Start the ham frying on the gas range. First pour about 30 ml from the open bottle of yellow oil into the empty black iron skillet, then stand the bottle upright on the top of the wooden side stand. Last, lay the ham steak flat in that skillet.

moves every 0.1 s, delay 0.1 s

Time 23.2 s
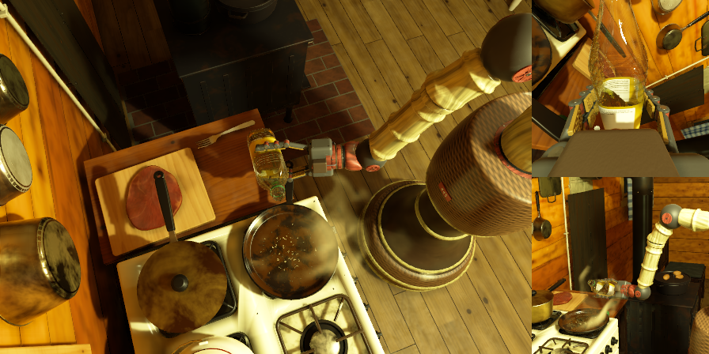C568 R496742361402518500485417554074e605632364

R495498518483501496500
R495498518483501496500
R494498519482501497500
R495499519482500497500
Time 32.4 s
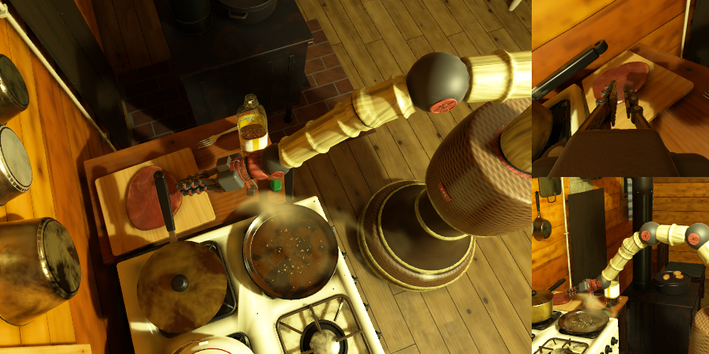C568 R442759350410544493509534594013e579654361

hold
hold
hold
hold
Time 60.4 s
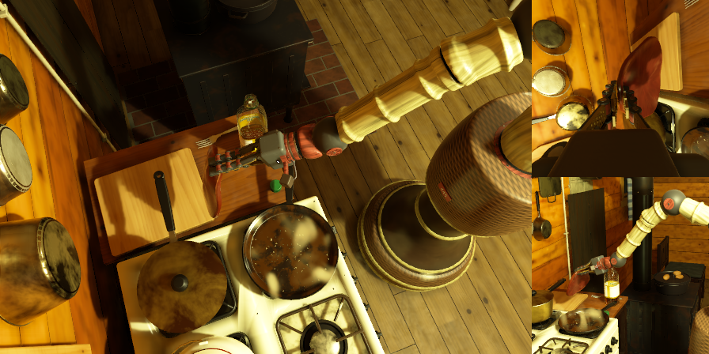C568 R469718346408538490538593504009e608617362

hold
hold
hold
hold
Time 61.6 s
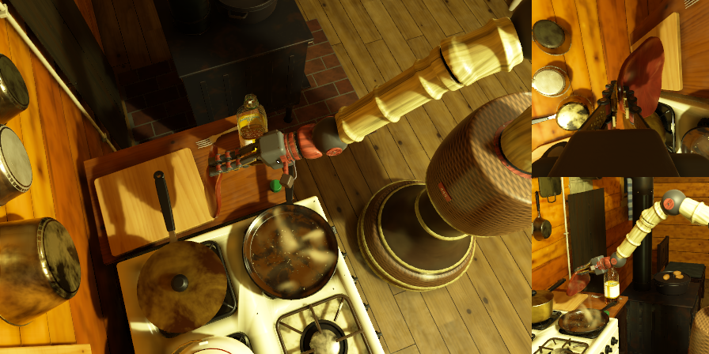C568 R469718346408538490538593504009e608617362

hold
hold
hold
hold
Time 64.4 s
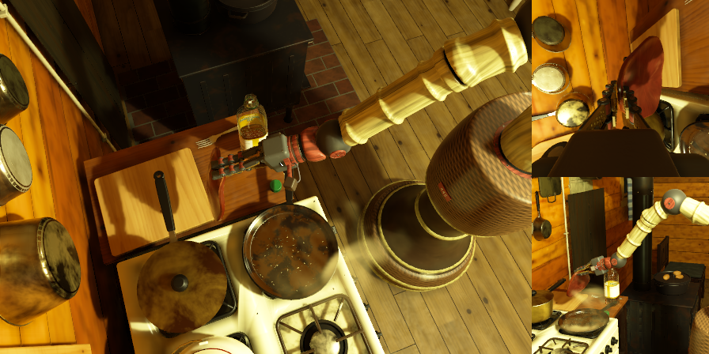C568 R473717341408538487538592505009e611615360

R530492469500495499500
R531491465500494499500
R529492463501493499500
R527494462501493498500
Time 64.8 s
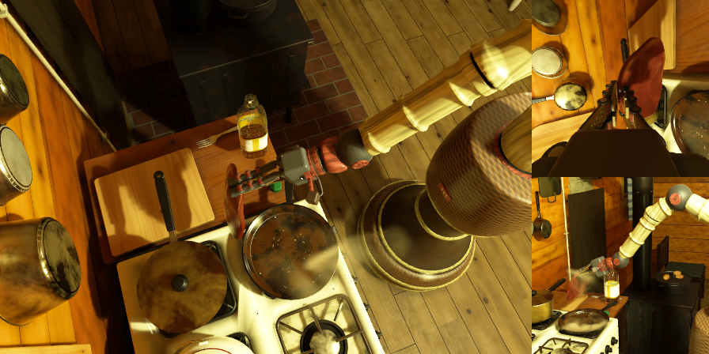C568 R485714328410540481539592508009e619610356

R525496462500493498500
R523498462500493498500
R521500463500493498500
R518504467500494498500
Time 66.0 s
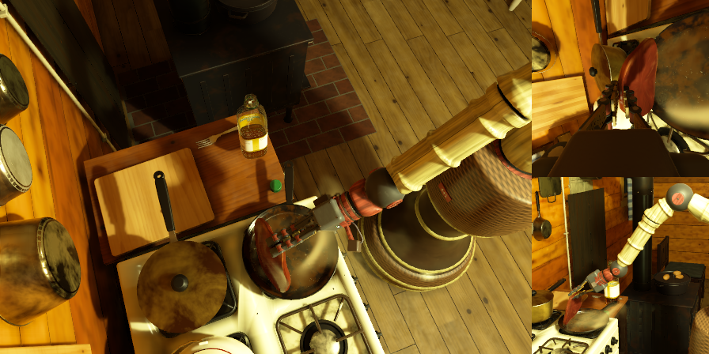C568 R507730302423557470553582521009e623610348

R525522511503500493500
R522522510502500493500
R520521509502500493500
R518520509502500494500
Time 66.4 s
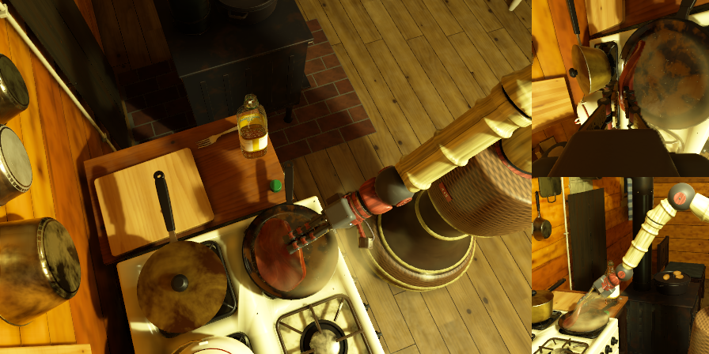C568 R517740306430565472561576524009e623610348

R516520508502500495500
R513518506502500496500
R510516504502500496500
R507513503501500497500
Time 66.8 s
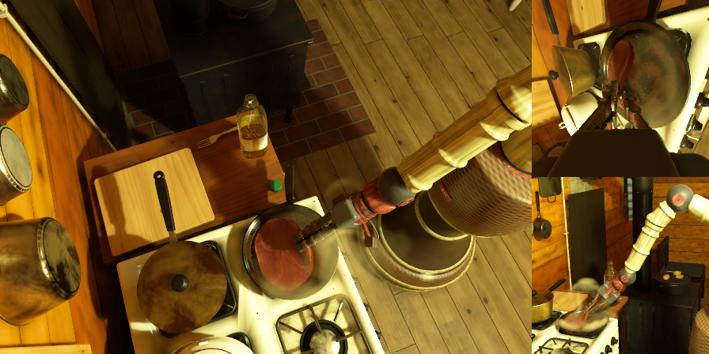C568 R523749308434571474566571527009e621612347

R505511503500500498500
R504510503500500498500
R503509503
R502507502501500499500
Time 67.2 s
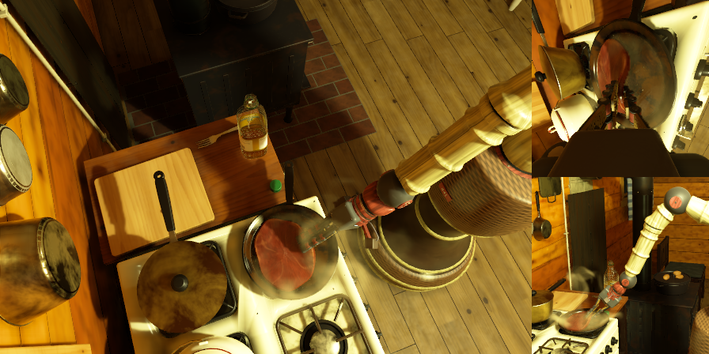C568 R525754309437573475568568527009e619614347

R502506501
R501504501500500499500
R501502501
hold
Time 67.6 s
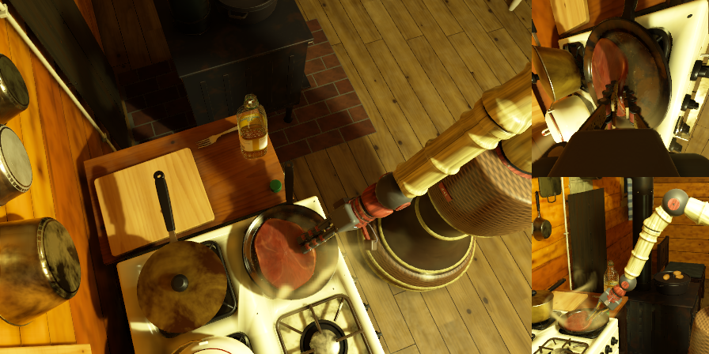C568 R525757309438574475569567528009e618615346

R501499501
hold
hold
hold
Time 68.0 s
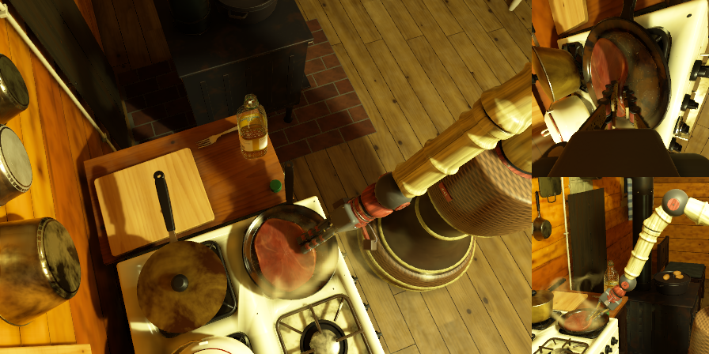C568 R525757309438574475569567527009e618615346

hold
R500499502
hold
R500499502
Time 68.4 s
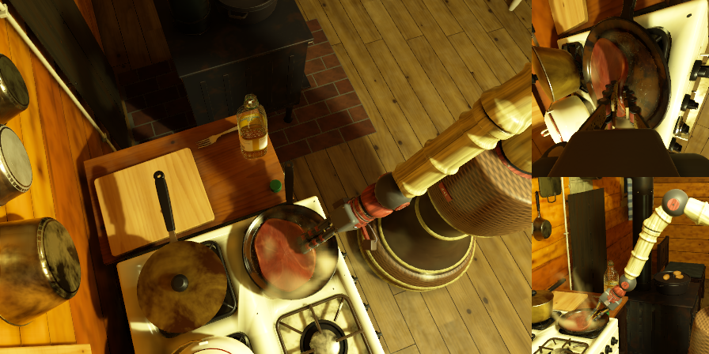C568 R525758309438574475569567528009e617615346

hold
hold
hold
hold
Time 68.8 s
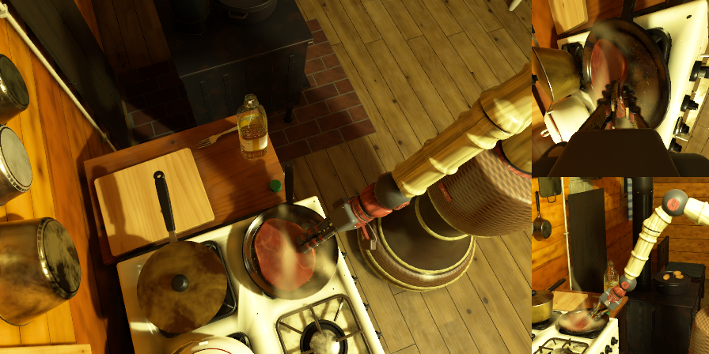C568 R525758309438574475569567527009e617616346

hold
hold
R501499501500500500531
hold
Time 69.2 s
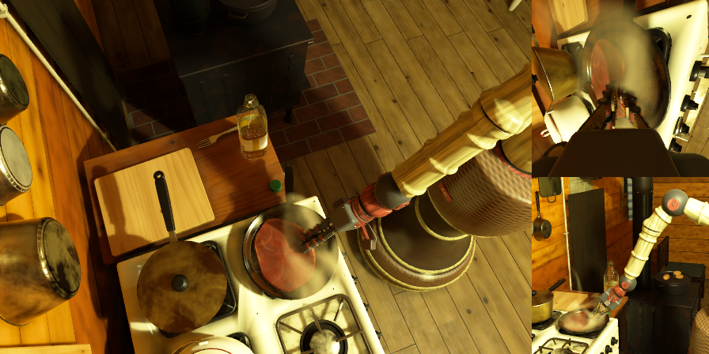C568 R525758309438574475569567527009e617616346

hold
hold
hold
hold
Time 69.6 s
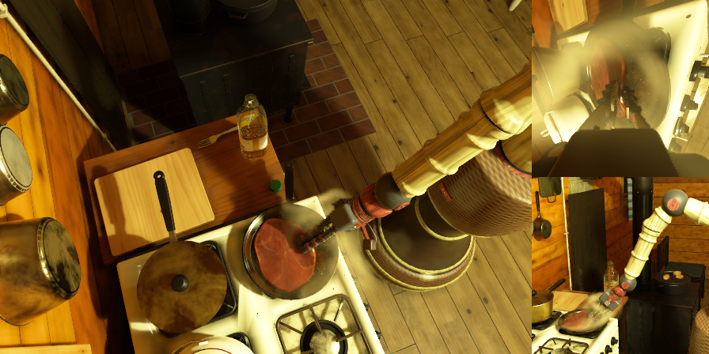C568 R525758309438574475569567528013e617616346

hold
hold
hold
hold
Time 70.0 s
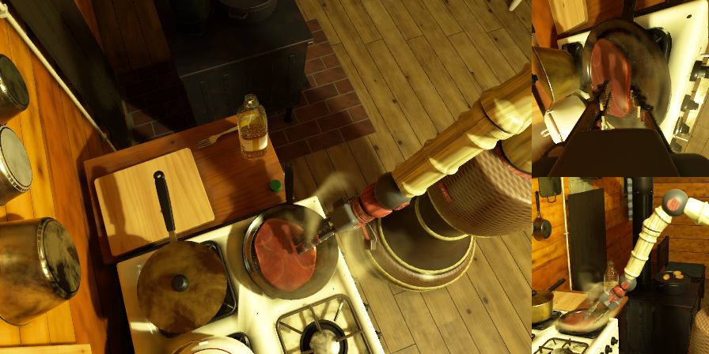C568 R525758309438574475569567528040e617616346

hold
R501498502
R502498502
R504498503
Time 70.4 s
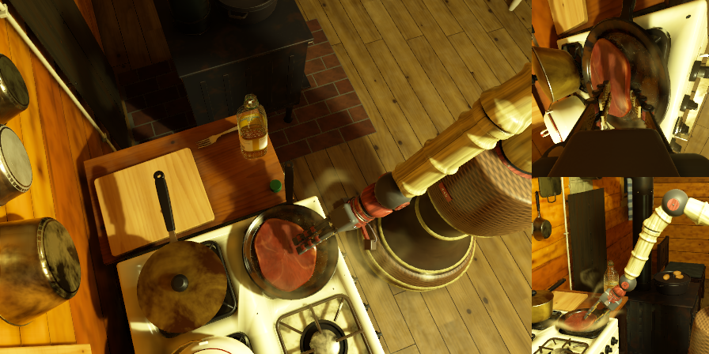C568 R525758309438574475569567528040e617615346

R506498503500500499500
R507498504
R507498504501500499500
R507499504501500498500
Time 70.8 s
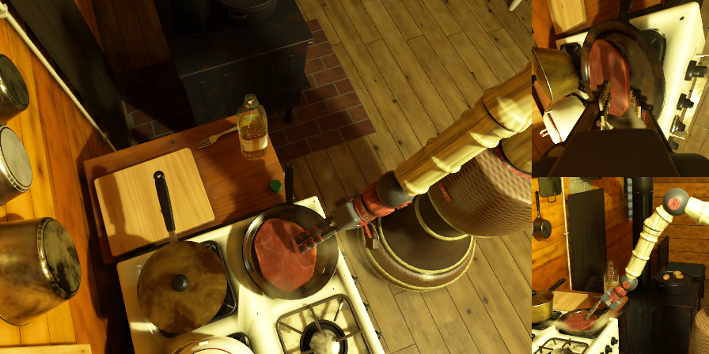C568 R527758310439575475570566528040e619615347

R506499503
R506499503500500498500
R506498503501500498500
R506494503
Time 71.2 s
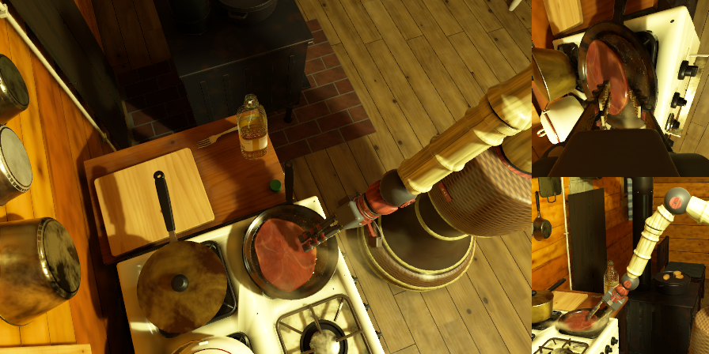C568 R530758311441577476572564528040e620613347

R505490503
R503484503
R504478503499500502535
R506472503498500504500
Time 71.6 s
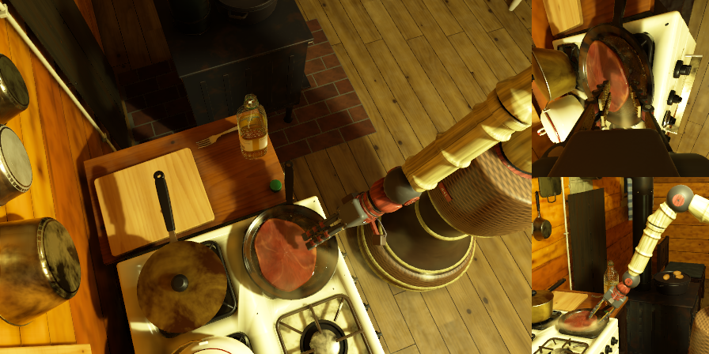C568 R531754312441577477572563529040e623611348

R510467505498500505500
R514462507498500506500
R517459508497500506540
R519457508497500507540
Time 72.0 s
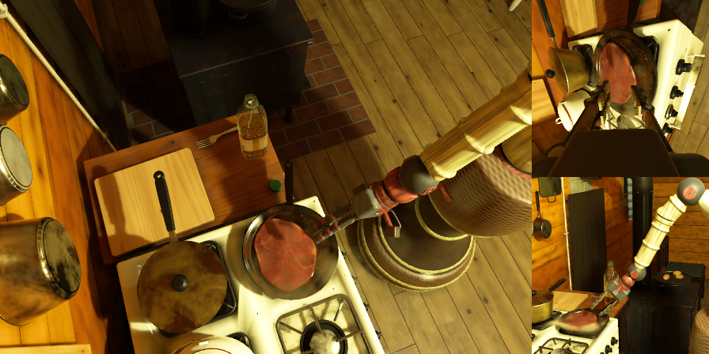C568 R536739314435571474566570527048e638601354

R519456509497500508540
R520455509497500508540
R518458508496500508540e537485515
R515467507497500506533
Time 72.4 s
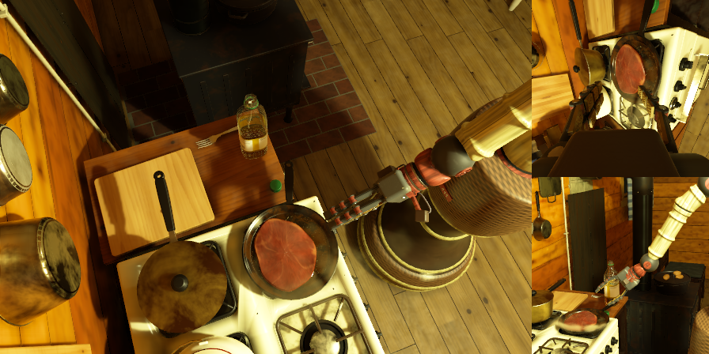C568 R544721317427562471558578523082e656594362

R509478505498500504500
hold
R500497501
hold
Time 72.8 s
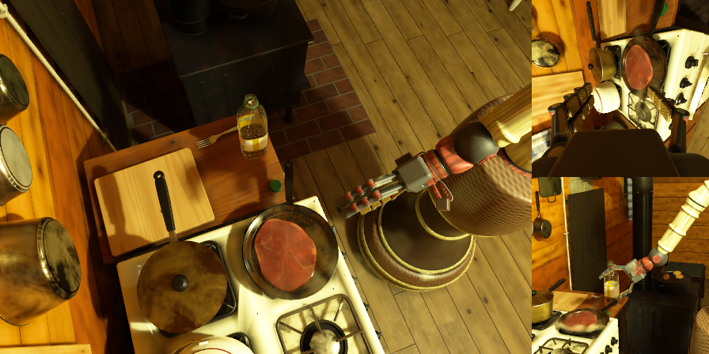C568 R548713318424558470553582521110e661592364

hold
hold
R502498502
R502498502
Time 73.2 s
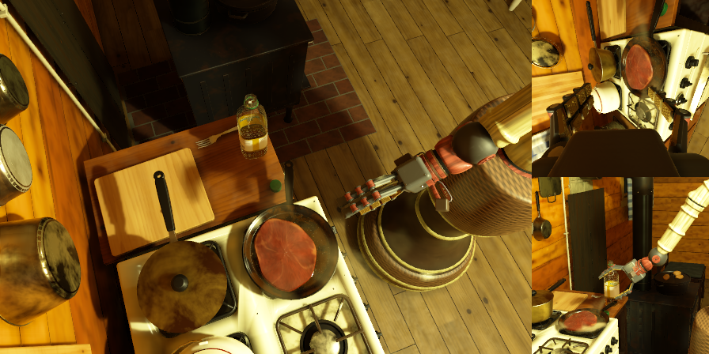C568 R547714318424558470554582521110e661592364

R502498502
hold
hold
hold
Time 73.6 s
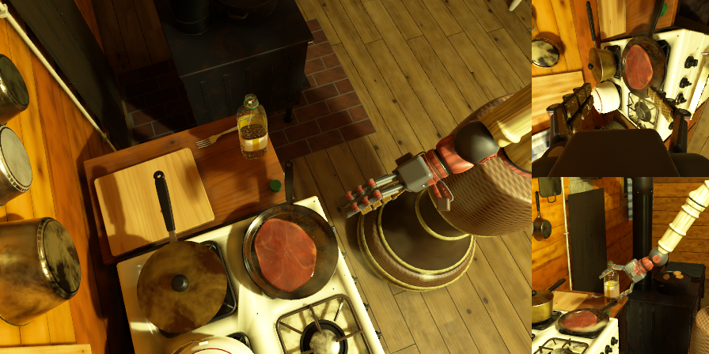C568 R548713319424558470554582521110e662592364

hold
hold
hold
hold
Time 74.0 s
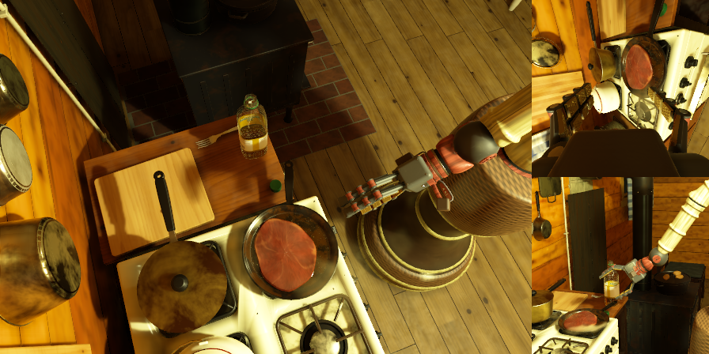C568 R548713319424558470554582521110e662592364

hold
hold
hold
hold
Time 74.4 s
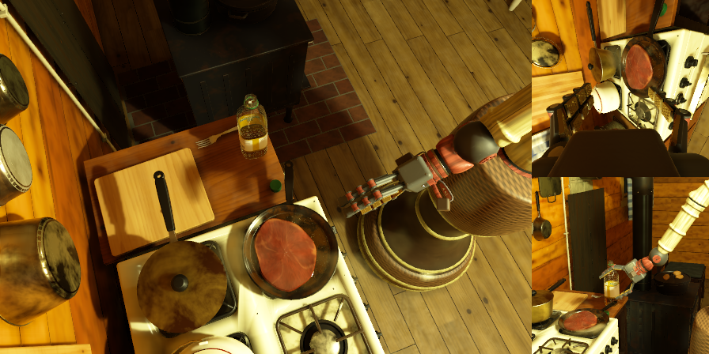C568 R548713319424558470554582521110e662592364

hold
hold
hold
hold
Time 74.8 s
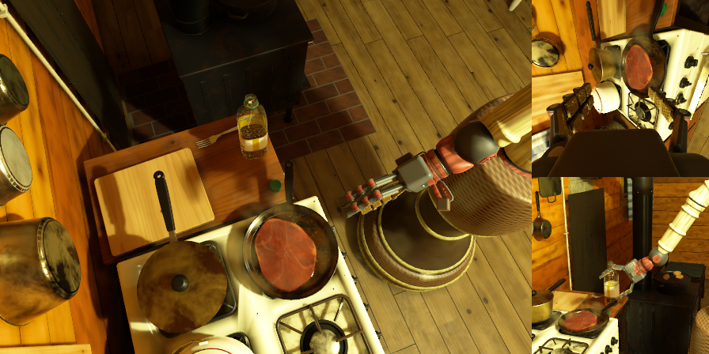C568 R548713319424558470554582521110e662592364

hold
hold
hold
hold
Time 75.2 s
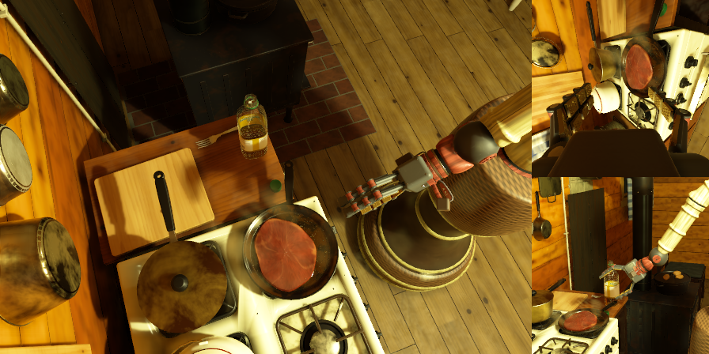C568 R548713319424558470554582521110e662592364

done
